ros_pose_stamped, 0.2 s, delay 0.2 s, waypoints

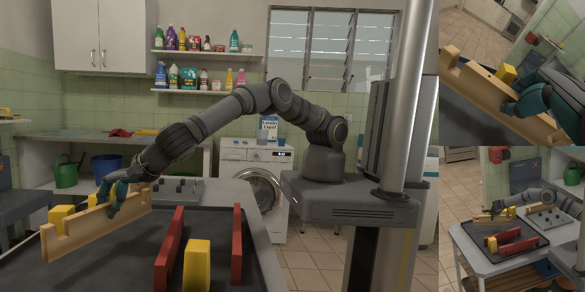R 635 308 102, 26 10 -96, 87 -45 19, 14, tips 12 30 105, 18 57 107, 2 56 109. Base. Camera 397 785 325, 1 -99 -15, -100 -2 4
pose: {position: {x: 0.6350, y: 0.3081, z: 0.1023}, orientation: {x: 0.840, y: 0.523, z: 0.139, w: 0.025}}
gripper: {position: 0.0139}
thumb: {thumb_x: 0.0121, thumb_y: 0.0300, thumb_z: 0.1051}
index: {index_x: 0.0182, index_y: 0.0568, index_z: 0.1072}
middle: {middle_x: 0.0024, middle_y: 0.0561, middle_z: 0.1087}
base: {forward: 0.0000, left: 0.0000, turn_left: 0.000}

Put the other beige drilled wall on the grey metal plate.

pose: {position: {x: 0.6341, y: 0.3082, z: 0.1265}, orientation: {x: 0.839, y: 0.524, z: 0.142, w: 0.023}}
gripper: {position: 0.0003}
thumb: {thumb_x: 0.0122, thumb_y: 0.0395, thumb_z: 0.1021}
index: {index_x: 0.0184, index_y: 0.0529, index_z: 0.1064}
middle: {middle_x: 0.0022, middle_y: 0.0510, middle_z: 0.1073}
base: {forward: 0.0002, left: 0.0008, turn_left: 0.000}
